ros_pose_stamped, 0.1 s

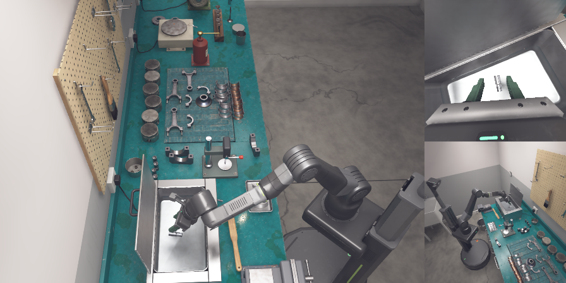R 481 620 164, 42 30 -86, 47 -88 -7, 49. Camera -101 1060 1576, 42 -47 -78, -74 -68 1
pose: {position: {x: 0.4806, y: 0.6197, z: 0.1637}, orientation: {x: -0.937, y: -0.224, z: -0.250, w: 0.098}}
gripper: {position: 0.0492}

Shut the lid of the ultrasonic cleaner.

pose: {position: {x: 0.4794, y: 0.6194, z: 0.1958}, orientation: {x: -0.951, y: -0.151, z: -0.242, w: 0.119}}
gripper: {position: 0.0892}
